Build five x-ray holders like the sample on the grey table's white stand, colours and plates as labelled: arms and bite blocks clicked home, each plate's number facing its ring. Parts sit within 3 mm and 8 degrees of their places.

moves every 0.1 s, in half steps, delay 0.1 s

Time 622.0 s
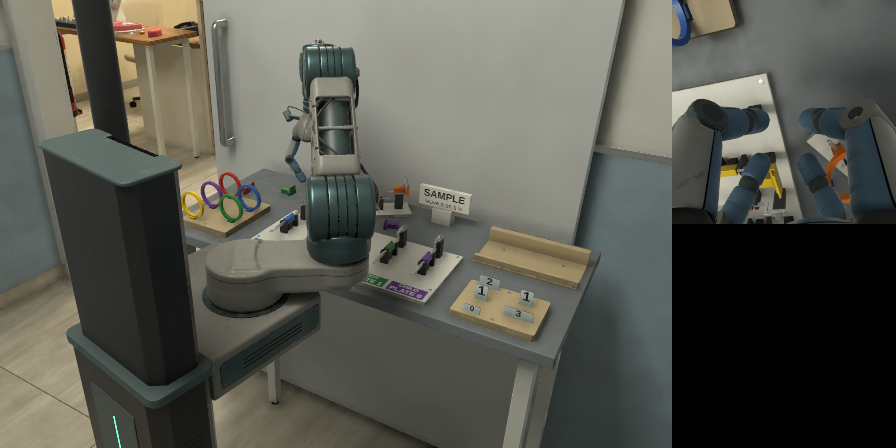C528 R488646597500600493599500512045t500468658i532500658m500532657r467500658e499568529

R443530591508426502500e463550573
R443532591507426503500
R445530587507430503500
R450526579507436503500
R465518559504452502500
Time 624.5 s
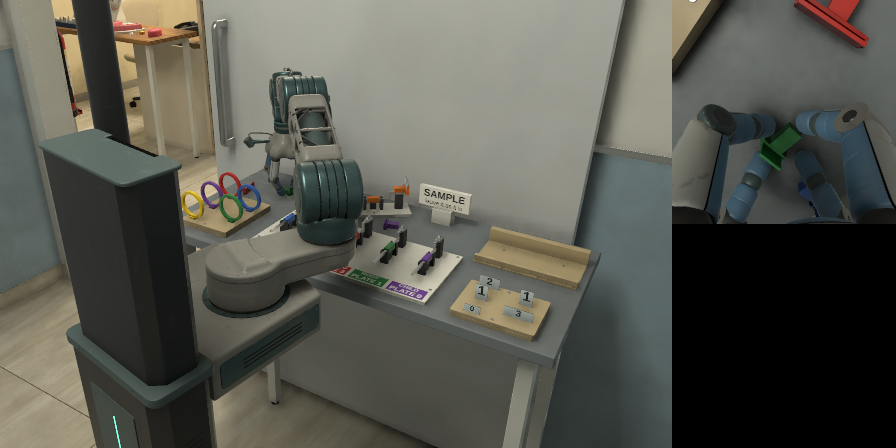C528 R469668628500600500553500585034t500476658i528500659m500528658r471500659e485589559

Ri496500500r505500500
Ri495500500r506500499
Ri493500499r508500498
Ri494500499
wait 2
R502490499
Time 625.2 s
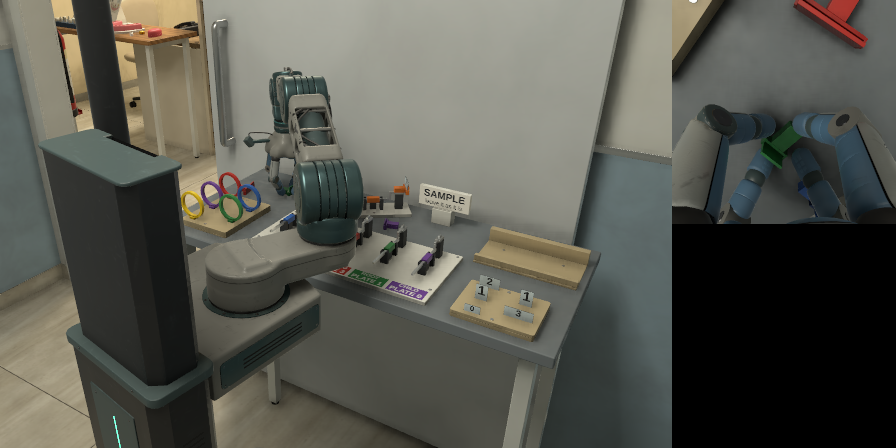C528 R469668628500600500553500585029t500476658i525500660m500524658r475500660e485589559

R503472498500498500500
R509450489500494500500
R519438478500488500500
R533436466500480500500
R545440455500472500500e531468450
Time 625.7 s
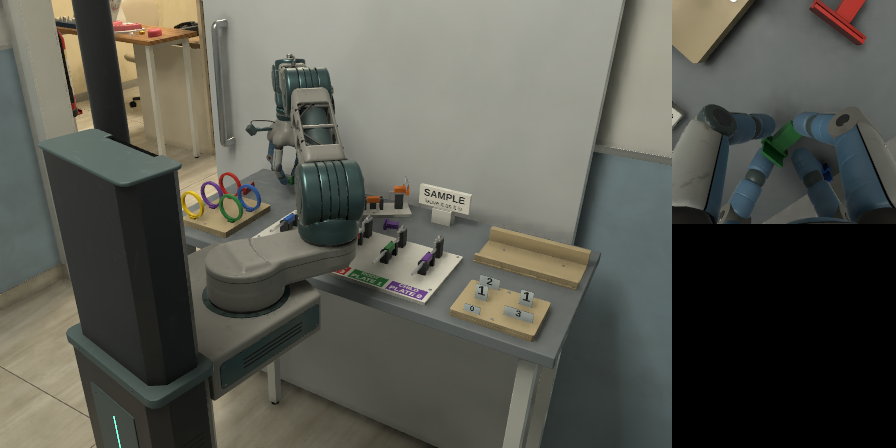C528 R472657624500600501547499588029t500476658i526500660m500524658r476500660e487583555

R555446442498466501500e539464440
R562450432497460499500e538460431
R567456428499456498500
R570464424500456500500
R573468422498454501500
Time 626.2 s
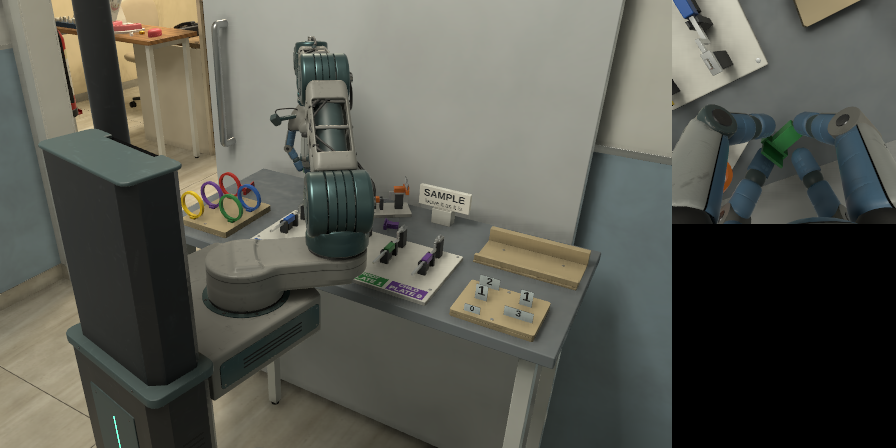C528 R488643608500600501513499599029t500476658i526500660m500524658r476500660e496573538

R575472421497452499500
R573476422497452499500
R575478421497454499500
R576480420497454499500
R576482420500452500500e522480425
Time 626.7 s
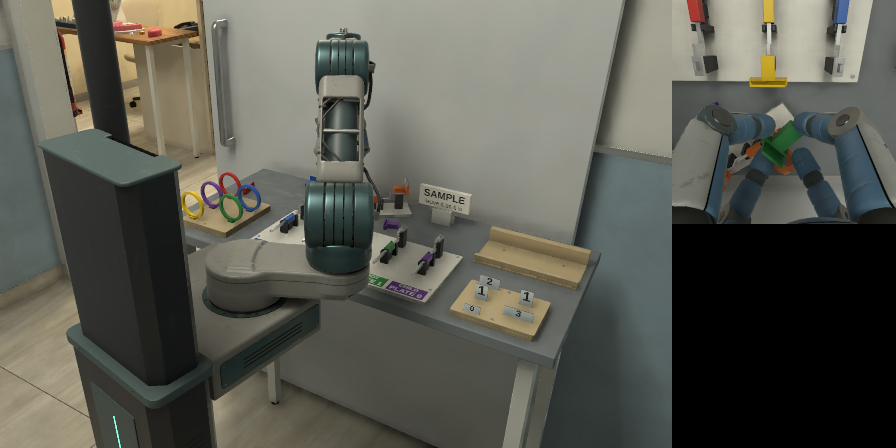C528 R508637586500600500470500595029t500476658i526500660m500524658r476500660e505563516

R575488421500452500500e519484427
R575492418499452498500e514482431
R575498421497452499500e514484438
R571506423497454499500e512490446
R567518431499458498500
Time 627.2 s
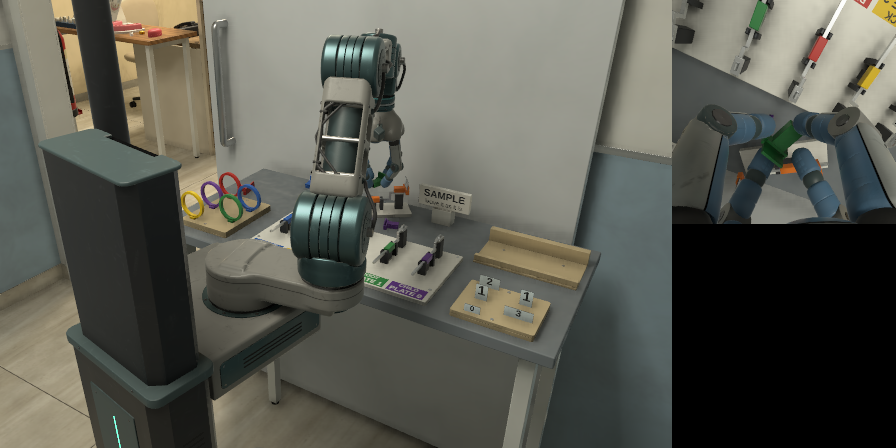C528 R528635564500600500431500573029t500476658i526500660m500524658r476500660e510557497

R556528440500462500500
R544540454500472500500
R531548467499482498500
R517544482499490498500
R506534494
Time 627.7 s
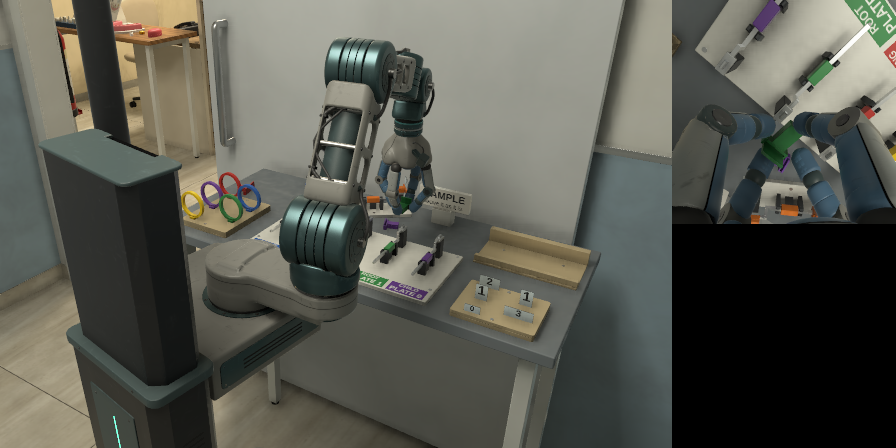C528 R540644551500600500414500552029t500476658i526500660m500524658r476500660e512557488

R502518499500498500500
hold
hold
R500506500498502501500
R501512502
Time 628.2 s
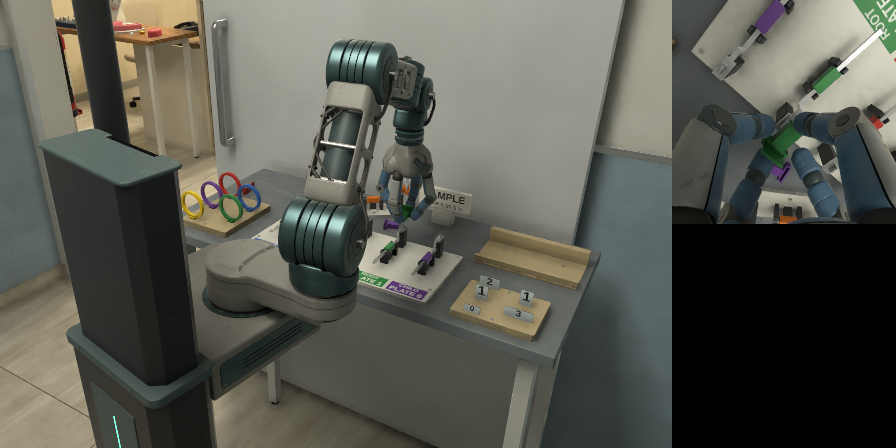C528 R540648551500600500414500551029t500476658i526500660m500524658r476500660e513558489

R502518503498500501500
R501520502498500501500
R501518502498500501500
R501514502
hold
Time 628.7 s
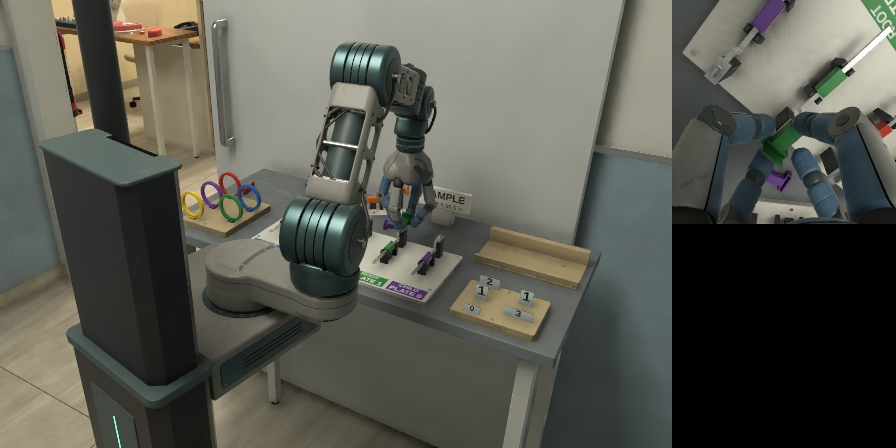C528 R541653552499600498414500551029t500476658i526500660m500524658r476500660e514559492

hold
hold
R500502500490500507500t500505500i493500497m500494500r505500498
R500504500482500509500
R500504500486498507500t500505500m500494500
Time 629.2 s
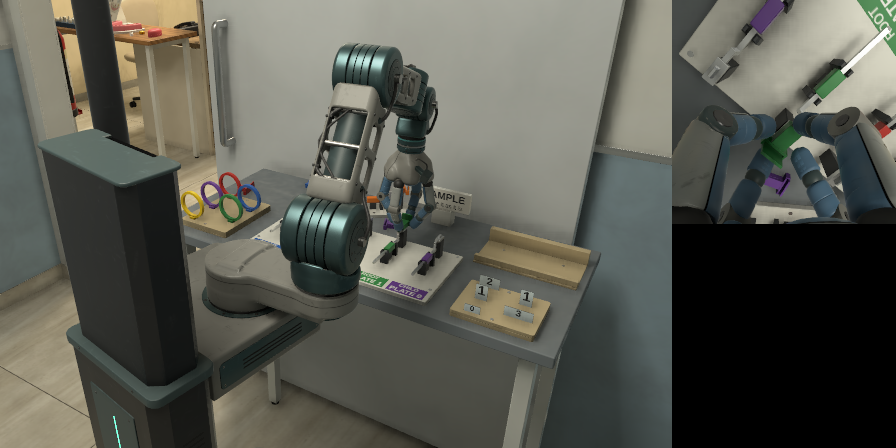C528 R541653552495600492414500551022t500479658i525500660m500520658r475500660e516561496

Rt500505500m500494500
Rt500505500m500494500r505500498
Rt500505500i495500498m500494500
Rt500501500i494500498m500498499
R499504498t500507496i484500493m500488493r517500493
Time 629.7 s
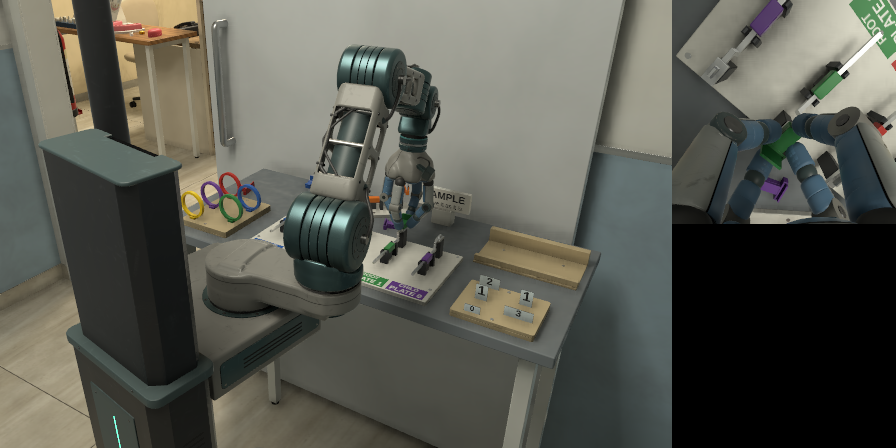C528 R540653552494599490414500550013t500484658i524500659m500516659r474500660e517561497

R499510498t500513492i474500487m500478487r527500487
R499516498t500518489i468500481m500473482r533500481
R499518498t500517490i469500482
R499522498t500516491m500474483r532500483
R499522498500500500500
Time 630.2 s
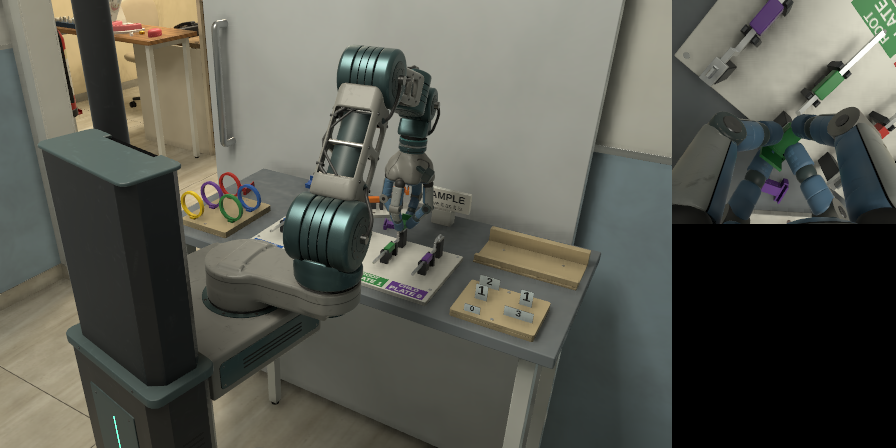C528 R541654552494599490414500550009t500485657i523500659m500514657r476500658e517562497

R498520497502500499500r531500483
R499514496
R499508498
R499500498497500502500
R499496498
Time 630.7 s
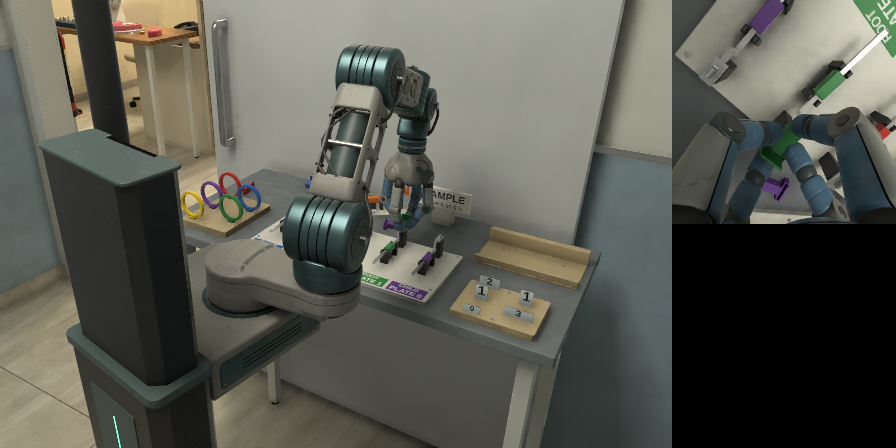C528 R540654552495600492414500550010t500485657i523500659m500514657r476500658e517561496

R499496498
Rt500511494i476500488m500481489r524500488
R499496498t500512493i475500487m500480488r525500487
Rt500514492i473500485m500477486r528500485
Rt500516491i469500482m500474483r532500483
hold
R499494498
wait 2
Rt500512493i476500488m500480488r525500488
R499496498t500504498i492500497m500493497r509500497
R499498498t500499500i501500500m500501500r499500500
Rt500497500i503500500m500503500r497500500
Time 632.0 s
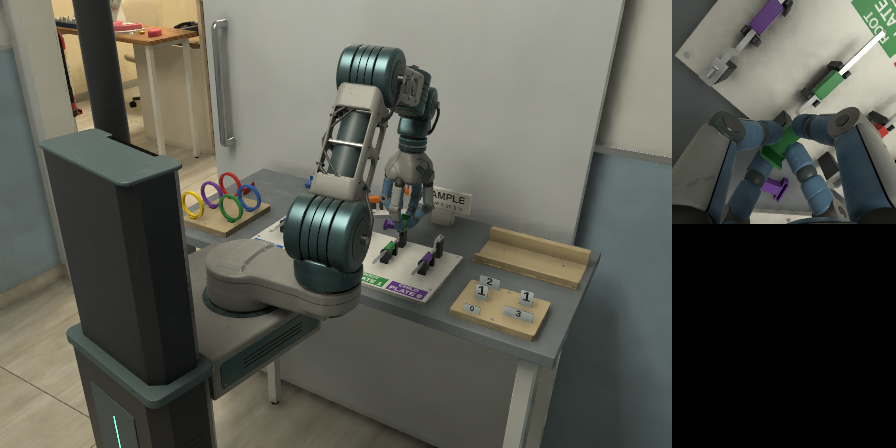C528 R540654551495599491414500550011t500484657i524500659m500515658r475500659e517561496

R500488500t500495499i505500499m500505499r495500499
R498472501t500482500i515500498m500520499r485500498
R496456508t500473501i524500499m500530500r474500498e494498494
R488448518t500468501i532500499m500537500r467500499
R475450534500502500500t500472500m500530500r476500499
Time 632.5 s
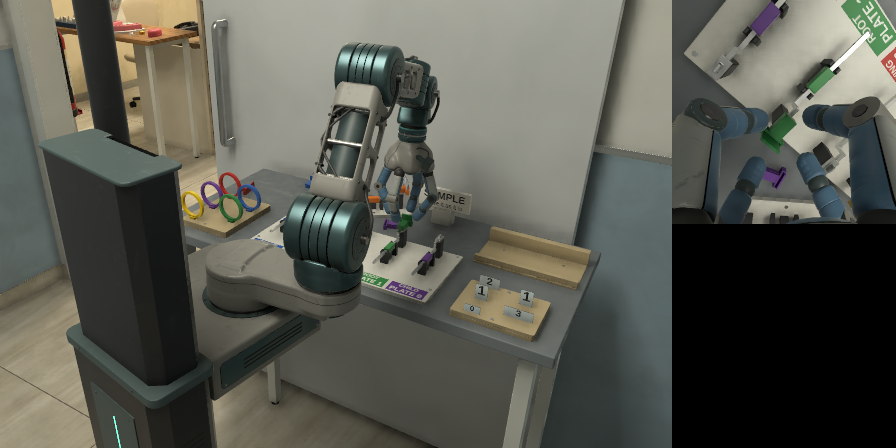C528 R540647552494599491414500550056t500462657i541500658m500537658r455500658e516560495

R462456552t500482500r489500500
R450464570502500499500
R443474580503500498500m500503500
R439482585503502498500
R438488587
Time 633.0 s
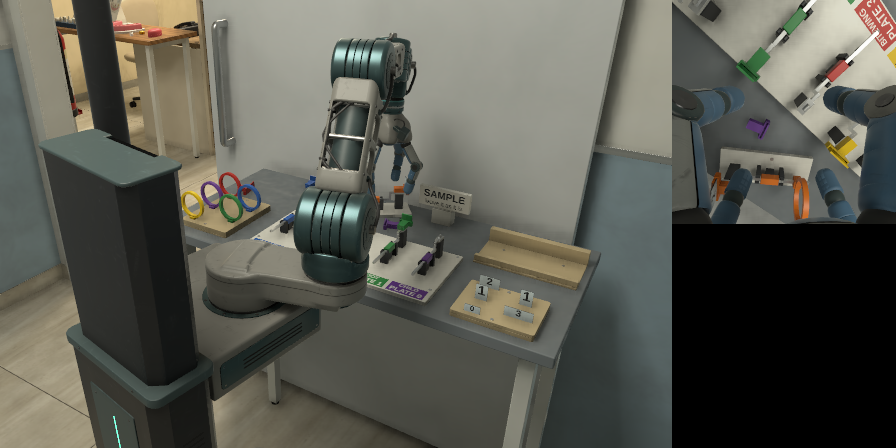C528 R527637569496600493414500551102t500439658i561500657m500561658r439500658e514560503

R437494588502502499500
R437498588503502498500
R435502587504500499500e482526570
R437502586504500499500
R438506587503502498500
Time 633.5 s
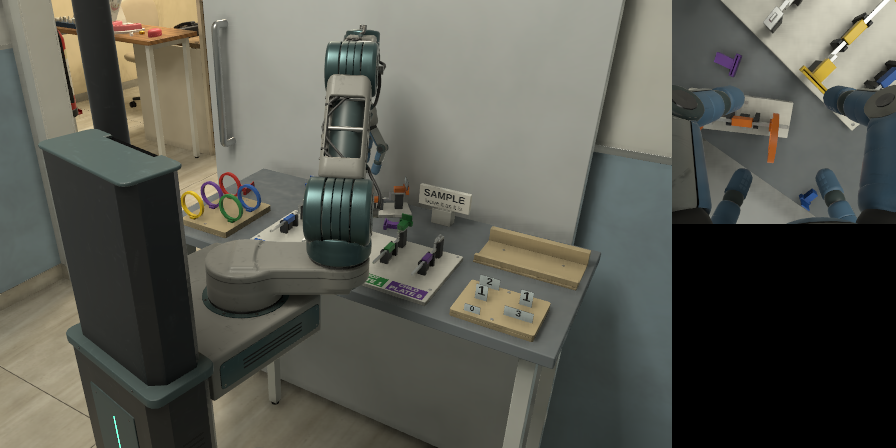C528 R511635593497600494415500552103t500439658i561500657m500561658r439500658e509564523

R437508588505502497500
R435512587
R439514585504500499500
R440522583504502499500
R441528581505502497500
